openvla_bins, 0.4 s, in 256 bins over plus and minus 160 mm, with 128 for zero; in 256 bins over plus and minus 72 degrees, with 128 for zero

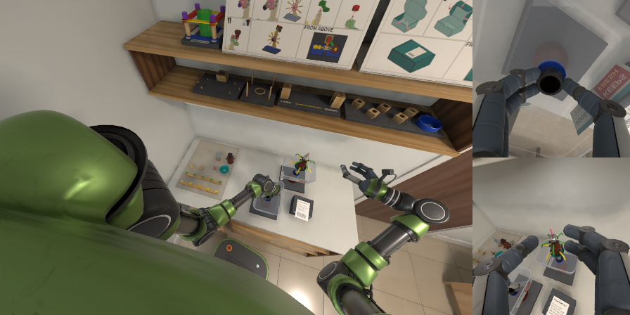R 467 41 648, -19 -58 79, 98 -7 18, 32, tips 0 -25 145, 12 24 147, -12 24 147. L 195 238 959, 0 55 84, 99 -10 7, 26, tips 0 22 145, 12 -21 146, -12 -22 146. Base. Camera 1060, 0 -55 -83

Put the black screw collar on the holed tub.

128 128 128 128 128 128 66 128 128 128 128 128 128 128 128 128 128 129 129 128 165 185 24 128 128 128 128 128 128 128 128 128 128 128 128
